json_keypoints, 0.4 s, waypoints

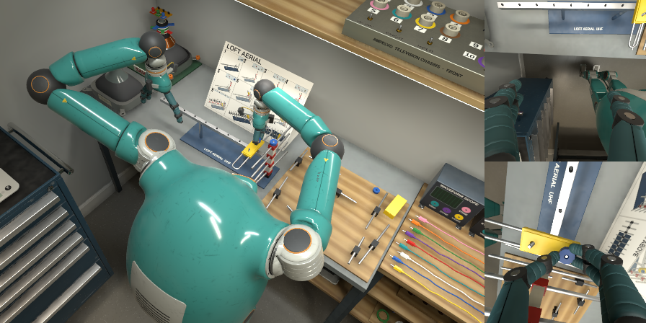R 450 149 148, 0 1 -100, 93 38 0, 14, tips 0 -16 144, 12 13 146, -12 16 146. L 215 378 334, 0 0 -100, 0 -100 0, 126, tips 0 75 145, 12 -74 147, -12 -74 147. Base. Camera -361 -315 1186, 52 34 -78, 60 -80 6
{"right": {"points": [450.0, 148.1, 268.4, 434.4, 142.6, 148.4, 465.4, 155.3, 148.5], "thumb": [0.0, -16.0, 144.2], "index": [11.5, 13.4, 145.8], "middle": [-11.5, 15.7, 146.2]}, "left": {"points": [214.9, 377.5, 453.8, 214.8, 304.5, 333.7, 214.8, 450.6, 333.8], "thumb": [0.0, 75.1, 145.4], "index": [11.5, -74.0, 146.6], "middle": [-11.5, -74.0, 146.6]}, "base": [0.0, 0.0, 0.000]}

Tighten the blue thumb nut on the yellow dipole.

{"right": {"points": [450.6, 147.7, 269.3, 440.8, 148.5, 149.3, 460.7, 146.9, 149.3], "thumb": [0.0, 3.2, 135.3], "index": [11.5, -1.1, 139.8], "middle": [-11.5, -2.7, 138.7]}, "left": {"points": [215.0, 377.0, 453.4, 214.9, 304.1, 333.3, 214.9, 450.2, 333.5]}, "base": [0.0, 0.1, 0.000]}
